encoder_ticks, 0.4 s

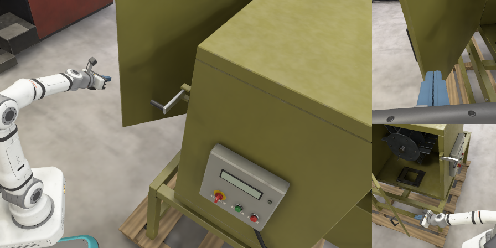R joints -57 -1 119 107 -12 79, 404 451 1304, 62 60 -51, 70 -72 1, 0. Torso joints 588. Camera 413 -728 2291, 22 64 -73, 97 -21 11
1399,2042,3396,3261,1915,2951,0,588

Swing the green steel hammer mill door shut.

1284,2176,3180,3363,1705,2944,0,588
